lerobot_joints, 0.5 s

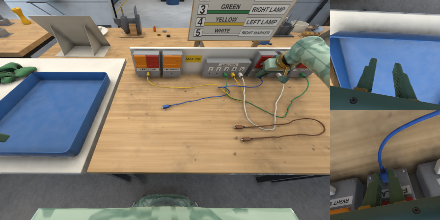R joints 88 48 -67 46 96 -73 16, 710 -512 44, 48 -2 -87, 2 100 -1, 13. L joints 121 111 -91 130 134 -119 48, 324 471 127, 15 -3 -99, 19 98 0, 30. Torso joints 223. Base. Head 0 53. Camera 191 0 428, 60 0 -80, 0 -100 0
{"right_j1.pos": 87.6, "right_j2.pos": 48.3, "right_j3.pos": -66.8, "right_j4.pos": 45.7, "right_j5.pos": 96.5, "right_j6.pos": -72.7, "right_j7.pos": 16.0, "right_grip.pos": 12, "left_j1.pos": 120.7, "left_j2.pos": 111.1, "left_j3.pos": -91.5, "left_j4.pos": 129.9, "left_j5.pos": 134.0, "left_j6.pos": -119.1, "left_j7.pos": 48.5, "left_grip.pos": 27, "t1.pos": 223.5, "forward.pos": 0.0, "left.pos": 0.0, "turn_left.pos": 0.0, "pan.pos": -0.1, "tilt.pos": 53.3}

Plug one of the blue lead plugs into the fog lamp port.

{"right_j1.pos": 89.7, "right_j2.pos": 42.5, "right_j3.pos": -65.8, "right_j4.pos": 34.7, "right_j5.pos": 96.4, "right_j6.pos": -72.2, "right_j7.pos": 10.0, "right_grip.pos": 0, "left_j1.pos": 120.7, "left_j2.pos": 110.8, "left_j3.pos": -91.6, "left_j4.pos": 129.7, "left_j5.pos": 134.0, "left_j6.pos": -119.0, "left_j7.pos": 48.6, "left_grip.pos": 27, "t1.pos": 223.5, "forward.pos": -0.2, "left.pos": 0.1, "turn_left.pos": 0.0, "pan.pos": -0.1, "tilt.pos": 53.3}
